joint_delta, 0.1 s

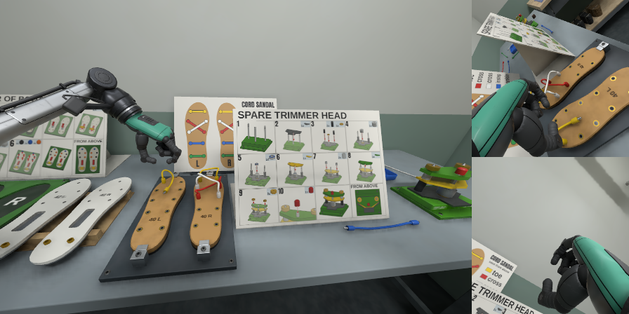R joints 126 56 -38 117 58 -95 43, 480 -231 452, 75 0 -66, 66 0 75, 15, tips 18 26 107, 18 68 108, 6 43 75, -10 40 66, -21 39 60. L joints 114 34 -75 58 120 -92 -65, 630 153 118, 3 -3 -100, 8 100 -2, 15, tips 17 -26 106, 18 -68 108, 6 -43 74, -10 -40 66, -22 -39 59. Torso joints 119. Base. Head -5 8. Camera 233 -9 329, 90 -9 -43, -9 -100 3

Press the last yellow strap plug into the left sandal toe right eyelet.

R501499500500500499500499t500500500i500500500m500500500r500500500l499500500 L471476495472483493455501t500500501i500500500m500500500r500500500l500500500 B500500500 E499500
